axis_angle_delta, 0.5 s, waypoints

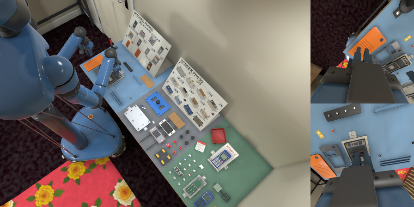R 434 22 72, 0 0 -100, -2 -100 0, 14. L 366 275 90, 0 0 -100, 57 -82 0, 12. Base. Camera 147 -804 1407, 25 32 -92, 79 -61 0

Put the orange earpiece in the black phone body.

right position: 1.1 1.8 -4.0; rotation: 0.07 -0.05 1.00 1.6; gripper: 1.2
left position: 0.0 0.0 0.0
base: 0.0 0.0 0.0
